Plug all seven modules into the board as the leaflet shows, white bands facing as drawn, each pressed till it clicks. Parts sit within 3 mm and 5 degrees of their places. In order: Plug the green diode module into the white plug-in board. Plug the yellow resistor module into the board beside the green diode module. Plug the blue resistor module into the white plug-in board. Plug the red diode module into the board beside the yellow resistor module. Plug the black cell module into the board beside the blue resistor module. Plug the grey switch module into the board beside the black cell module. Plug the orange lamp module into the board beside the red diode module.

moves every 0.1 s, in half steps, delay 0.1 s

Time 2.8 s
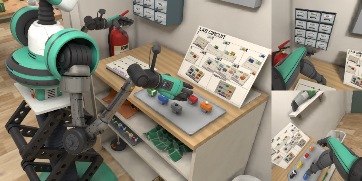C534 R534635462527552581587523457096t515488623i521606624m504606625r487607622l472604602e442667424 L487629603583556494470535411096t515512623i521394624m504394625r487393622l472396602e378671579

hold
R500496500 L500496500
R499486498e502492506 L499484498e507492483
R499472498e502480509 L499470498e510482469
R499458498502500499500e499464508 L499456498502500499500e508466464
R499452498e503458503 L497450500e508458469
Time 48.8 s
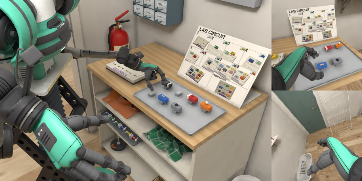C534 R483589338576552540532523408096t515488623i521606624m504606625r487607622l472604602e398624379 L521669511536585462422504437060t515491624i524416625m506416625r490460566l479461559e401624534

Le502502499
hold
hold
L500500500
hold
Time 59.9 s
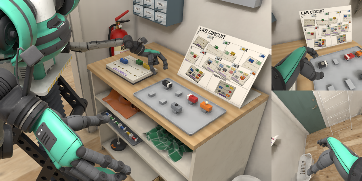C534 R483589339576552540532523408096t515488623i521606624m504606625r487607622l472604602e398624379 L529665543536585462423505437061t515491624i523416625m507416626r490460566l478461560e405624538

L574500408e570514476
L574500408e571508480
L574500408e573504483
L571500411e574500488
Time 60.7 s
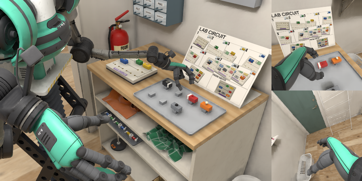C534 R483589339576552540532523408096t515488623i521606624m504606625r487607622l472604602e398624379 L556669508535585461422505438061t515491624i523416625m507416626r490460566l478461560e435626529

L506528492e509498498
hold
hold
hold
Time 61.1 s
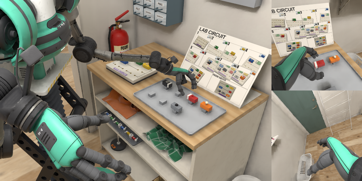C534 R483589339576552540532523408096t515488623i521606624m504606625r487607622l472604602e398624379 L557672507535585461422505438061t515491624i523416625m507416626r490460566l478461560e437626528

hold
L515516505t500494500i500505500m500505500
L529534509
L531546508500498500500t500495500i500505500m500505500
L520546504t500497500i500502500
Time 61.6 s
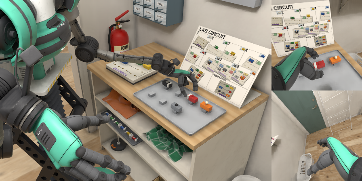C534 R483589339576552540532523408096t515488623i521606624m504606625r487607622l472604602e398624379 L561677508535585461421504438052t515487624i523420625m507420626r490460566l478461560e440625528

L510536502t501485498i500507499m500507498r500499498l501500498e517496495
L504524502500500500500t500499500i500501500m500502499r500499500l501500500e512496505
L501512502t501489499i500507500m500507499r500500499l500500499e507498508
Lt499506501i500498501m500498501r500500501l500500501
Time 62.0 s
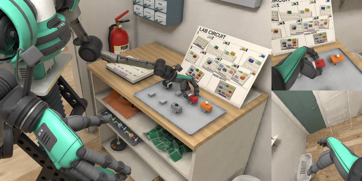C534 R483589339576552540532523408096t515488623i521606624m504606625r487607622l472604602e398624379 L563684509535585461422504438038t516479624i523425625m507426624r490460565l479461559e444624527

hold
hold
Lt500495500i500506500m500504500
Lt500488500i500512500m500511500
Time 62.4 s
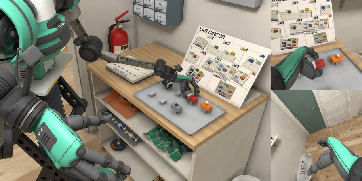C534 R483589339576552540532523408096t515488623i521606624m504606625r487607622l472604602e398624379 L563684509536585461422504438044t515483624i523423626m507423625r490460566l479461560e444624527

Lt500487500i500513500m500512500
Lt500489500i500513500m500512500
Lt500496500i500502499m500505500
Lt501494498i499504498m500502498l500500499
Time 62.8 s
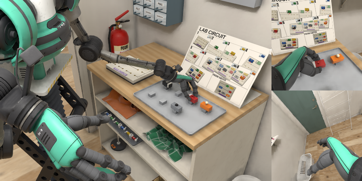C534 R483589339576552540532523408096t515488623i521606624m504606625r487607622l472604602e398624379 L563683509536585461422504438022t515473625i524436627m507435626r490460566l479461560e444624527

Lt502485495i499506497m499504497r500500497l500500497
Lt502479493i499511497m499508496
L500492500r500500497l501499497
L500470500t502480494i498512497m500509497r500500497l501499498
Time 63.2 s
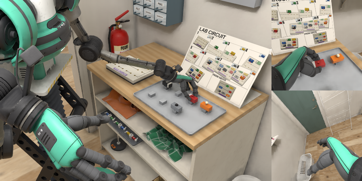C534 R483589339576552540532523408096t515488623i521606624m504606625r487607622l472604602e398624379 L563684509535585461422504438021t515471624i524436626m506435625r490460563l479461557e444624527

L497444503l501499498
L494422508r500500497l500500498
L482418521
L462436544500498500500r500499497l500500498
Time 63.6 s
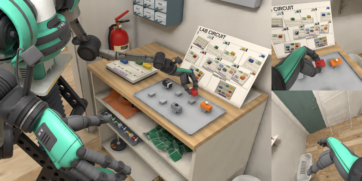C534 R483589339576552540532523408096t515488623i521606624m504606625r487607622l472604602e398624379 L561670510536585462422505437021t515472624i524436626m507435625r490460560l479460554e441625531

L442462567
L430484581r500499498l500499498e428490569
L426494586
L426500586r500499498
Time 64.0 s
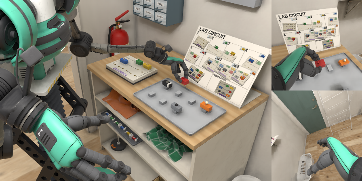C534 R483589339576552540532523408096t515488623i521606624m504606625r487607622l472604602e398624379 L549665525536585462423505437021t515472624i524436626m507435625r490459557l478459552e427623543

L426500586500498500500
L428500585
L428500585
L428500585498498501500
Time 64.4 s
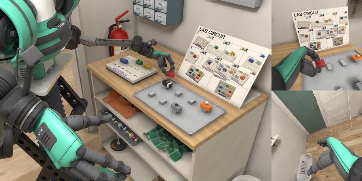C534 R483589339576552540532523408096t515488623i521606624m504606625r487607622l472604602e398624379 L536665540537585463424505436021t515472624i524436626m507435625r490458556l478459551e416619551

L428500585
L428500585e437442550
L428500585e442436549
L428502585500498500500e445434543
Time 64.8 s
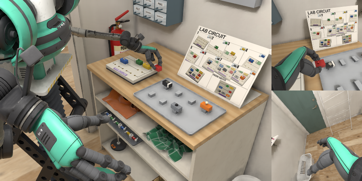C534 R483589339576552540532523408096t515488623i521606624m504606625r487607622l472604602e398624379 L520665560537585462424504435021t515472624i524436626m507435625r490458556l478459551e400606563

L428502585
L428504582
L433510578
L448530562500498500500
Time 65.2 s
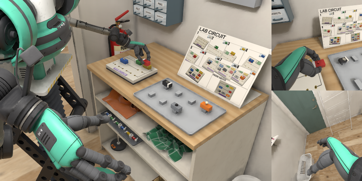C534 R483589339576552540532523408096t515488623i521606624m504606625r487607622l472604602e398624379 L505666576538585463425505434021t515472624i524436626m507435625r490458556l478459551e391592571

L465546545
L482552521
L494542508
L500524500
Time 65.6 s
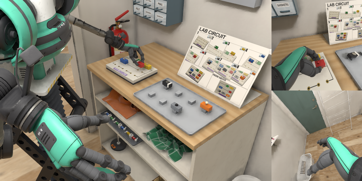C534 R483589339576552540532523408096t515488623i521606624m504606625r487607622l472604602e398624379 L501674582538585463425504434021t515472624i524436626m507435625r490458556l478459551e392590573

hold
hold
hold
hold
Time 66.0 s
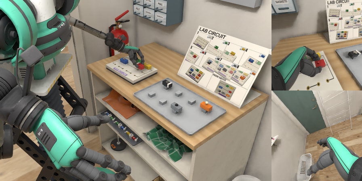C534 R483589339576552540532523408096t515488623i521606624m504606625r487607622l472604602e398624379 L501676582538585463425505434021t515472624i524436626m507435625r490458556l478459551e393591573

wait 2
L501502502498496501500
L501506502497494503500
L501506502
L500504500
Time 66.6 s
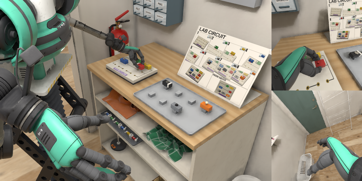C534 R483589339576552540532523408096t515488623i521606624m504606625r487607622l472604602e398624379 L501676582538585463427503432021t515472624i524436626m507435625r490458556l478459551e393593572

L500504500
L500506500
L500510500
L500512500
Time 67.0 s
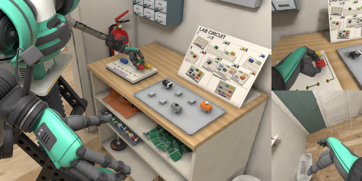C534 R483589339576552540532523408096t515488623i521606624m504606625r487607622l472604602e398624379 L501678582538585463427503432021t515472624i524436626m507435625r490458556l478459551e394593572

L500510500
hold
hold
hold
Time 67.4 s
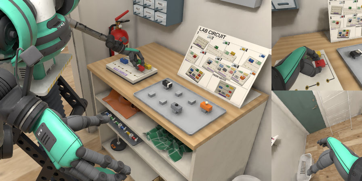C534 R483589339576552540532523408096t515488623i521606624m504606625r487607622l472604602e398624379 L501679582538585463427503432021t515472624i524436626m507435625r490458556l478459551e394594572

hold
L498512501t504470488i498516494m499513494r499499500
L498520501t505464483i497520492m499517492
L500526500t505463483i497521492m498518492
L500526500
L497524500
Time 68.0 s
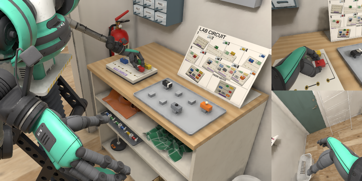C534 R483589338576552540532523408096t515488623i521606624m504606625r487607622l472604602e398624379 L501681582538585463427503432020t515471624i524437626m506436625r490457556l478459551e396595571

L498516501
L498508501
L498500501
L498496501500498503500
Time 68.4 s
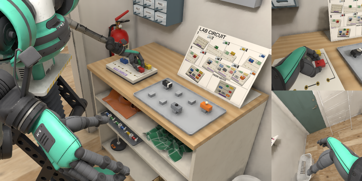C534 R483589338576552540532523408096t515488623i521606624m504606625r487607622l472604602e398624379 L501681582538585463427503432020t515471624i525437626m505436625r490457556l478459551e396595572

L500494500
hold
hold
hold
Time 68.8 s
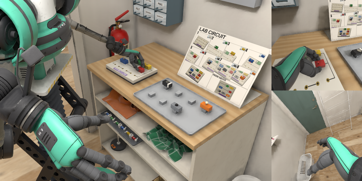C534 R483589339576552540532523408096t515488623i521606624m504606625r487607622l472604602e398624379 L501681582538585463427502431020t514471624i525437626m505436625r490457556l478459551e395595571

L498498501t502480494i498510497m500509497
L498496501t500499500i500501500m500501500
L497480500t500501500i500499500m500499500
L497462497t500501500i500499500m500499500
L499442493501502502500t500501499i500498499m500498499
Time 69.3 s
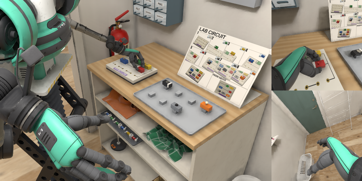C534 R483589339576552540532523408096t515488623i521606624m504606625r487607622l472604602e398624379 L501678582538585463427503431023t514473624i525436626m505434626r490457556l478459551e393594571

L502436485504502505500t500502500i500497500
L522440462508504506500t501507500i500491500m500492500r500501502l500501502e487506488
L541454440511504509500t501511500i499487500m501487500r500502506l501502506
L560470423514504509500t501515500i499484500m501483500r500502506
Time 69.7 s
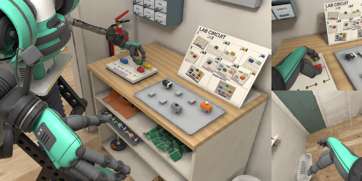C534 R483588339576552540532523408096t515488623i521606624m504606625r487607622l472604602e398624379 L503667577535587466426503433034t514478624i524429626m505429625r490458558l478459553e390593570

L566488418514504509500m501489500r500500502l500500503
L569496415514506509500r500500502l500500502
L566498415514506509500r500500502
L566500415514506509500e576544481
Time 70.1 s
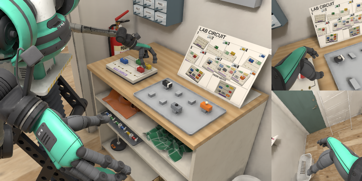C534 R483589339576552540532523408096t515488623i521606624m504606625r487607622l472604602e398624379 L516665561527592473424504435060t515490624i524416626m506415625r490459563l478461558e398605564

L563502418514504509500r500500502l501500501e581540480
L555510430514504509500r500500502e574536475
L543522443509504508500e560532471
L529532464507504505500l500500501
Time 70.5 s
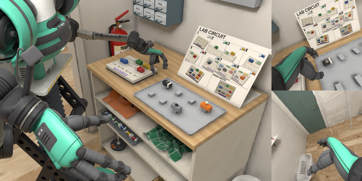C534 R483589339576552540532523408096t515488623i521606624m504606625r487607622l472604602e398624379 L527667546521596481422505438060t515491624i524416626m506415625r490459565l479461559e413613560

L514536480
L505524493
hold
hold
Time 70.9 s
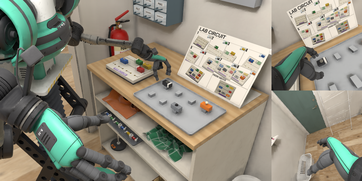C534 R483589339576552540532523408096t515488623i521606624m504606625r487607622l472604602e398624379 L530672542519597483421505439060t515491624i524416626m506415625r490459566l479461560e418617555

hold
hold
L517516504500498500500t500494500i500504500m500505500
L532534506
L537544505500498500500t500495500i500504500m500505500
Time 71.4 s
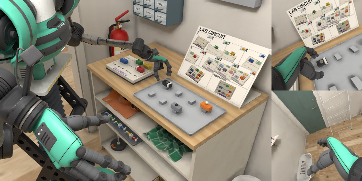C534 R483589339576552540532523408096t515488623i521606624m504606625r487607622l472604602e398624379 L532674543519597483421505439055t515488624i524418626m506418625r490459566l479461560e419617555

L525544504t500499500i500501500m500501500
L513536502500498500500t500490499i500505499m500505499r500500499l500500499
L504524502t500499500i500503500m500502500r500501500l501500500
L500512500t500493499i500505499m500504499l500500499
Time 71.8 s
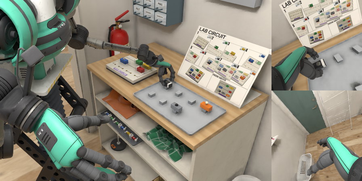C534 R483589339576552540532523408096t515488623i521606624m504606625r487607622l472604602e398624379 L537683544519597483422504438042t515480624i524423625m506423625r490460565l479461559e425620550

Lt500503500i500499500m500499500r500500501l501500500
Li500499500
Lt500504501m500499501
hold
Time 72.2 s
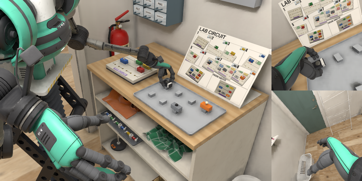C534 R483589339576552540532523408096t515488623i521606624m504606625r487607622l472604602e398624379 L537683544519597483422505438045t515483624i524423625m506423625r490460566l479461559e425620550

Lt500494500i500505500m500505500
Lt500488500i500511500m500510500
Lt500488500i500512500m500512500
Lt500489500i500512500m500512500
Lt500495500i500506500m500505500
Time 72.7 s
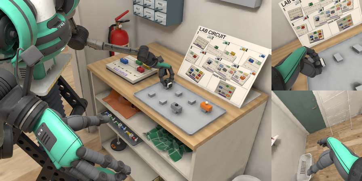C534 R483589339576552540532523408096t515488623i521606624m504606625r487607622l472604602e398624379 L537683544519597483422505438024t515473625i524434625m506434626r490460566l479461559e425620550

Lt501493498i499502499m500502499r500500499l500500499
Lt501485495i499504498m500504497r500500497l500500497
Lt502480493i499507497m499507496
L500486500t501482494i499509497m499508496r500500497l501500497
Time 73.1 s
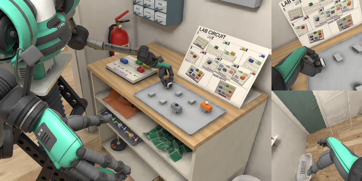C534 R483589339576552540532523408096t515488623i521606624m504606625r487607622l472604602e398624379 L537683544519597483422505438022t515471624i524435626m506434626r490460565l479461558e425620550

L500460500t501481494i499512497m499511496r500500497
L498434501500506500500l500500498
L494424505500520500500r500500497l500500498e491464556
L483428515501536502500
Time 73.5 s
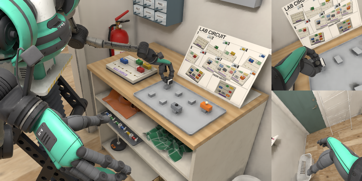C534 R483589339576552540532523408096t515488623i521606624m504606625r487607622l472604602e398624379 L537677544519597483421505439021t515471624i524435625m506435625r490460561l479461555e424619553

L470444526500554500500t502481494r500499497l500499498
L458464534498564501500
L449482542498570501500
L449492539498564501500r500499498l500499499
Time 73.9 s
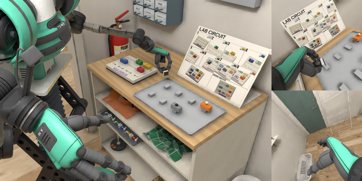C534 R483589339576552540532523408096t515488623i521606624m504606625r487607622l472604602e398624379 L530665549511597478404505472021t515471624i524435626m506435625r490459558l479460553e420597576

L457498535497554500500e527372564
L464500532498546501500e519416534
L467500535498544501500r499499499l500499499e502466511
L464498537500548500500e480512496
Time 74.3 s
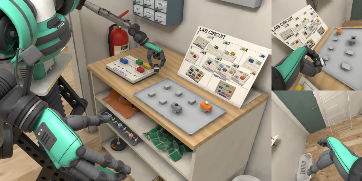C534 R483589339576552540532523408096t515488623i521606624m504606625r487607622l472604602e398624379 L522664555503597476400504505021t515471624i524435626m506435625r490459556l478459552e423580584

L459498538499554498500e475538487
L452498539499560498500
L451498541499564498500
L448500543500568500500
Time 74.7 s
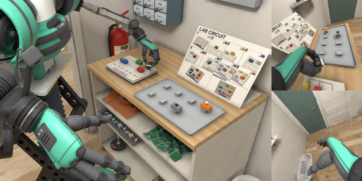C534 R483589339576552540532523408096t515488623i521606624m504606625r487607622l472604602e398624379 L514664562494597476408505540021t515471624i524435626m506435625r489458556l478458551e420584582

L449500545498568501500
L446500545498568501500
L446500545501568502500
L445500546501570502500
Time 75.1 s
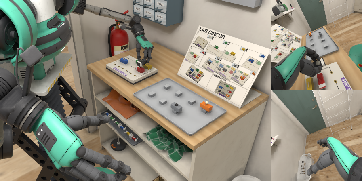C534 R483589339576552540532523408096t515488623i521606624m504606625r487607622l472604602e398624379 L501664572484597481440506580021t515471624i524435626m506435625r489458556l478458551e425588581

L445500546501570502500
L443500545501568502500
L443500545503568503500
L443500545503568503500
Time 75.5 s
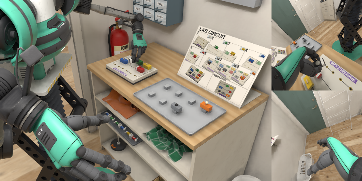C534 R483589339576552540532523408096t515488623i521606624m504606625r487607622l472604602e398624379 L492664580478597489477506597021t515471624i524435626m506435625r489458556l478458551e431587580

L443500545503568503500
L442500546501568502500
L442500546501568502500
L440502544503568503500e501472513
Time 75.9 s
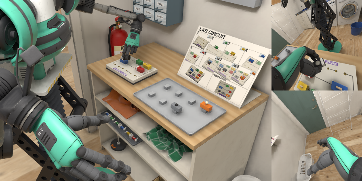C534 R483589339576552540532523408096t515488623i521606624m504606625r487607622l472604602e398624379 L481664589476597500523506597021t515471624i524435626m506435625r489458556l478458551e434586580

L442506543503568503500
L451522538501564502500
L460540530501556502500
L475548517501536502500t503481494i498512496m500509497r500499500
